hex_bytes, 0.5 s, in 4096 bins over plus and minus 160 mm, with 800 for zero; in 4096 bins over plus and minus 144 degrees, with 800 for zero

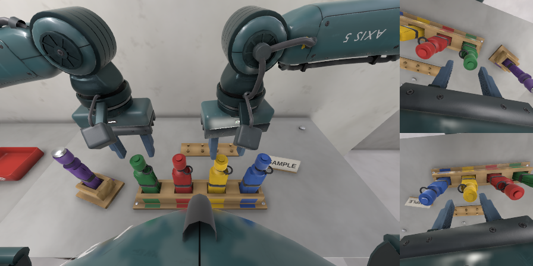R 60 252 195, 0 100 0, -99 0 -16, 52. L -140 253 196, 0 100 0, -100 0 -7, 52. Base. Head 0 45. Camera 498, 0 71 71, 100 0 0

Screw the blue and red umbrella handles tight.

8376F67B87FF7FE4F68748296F37AF7FD8004E0861800800800800800
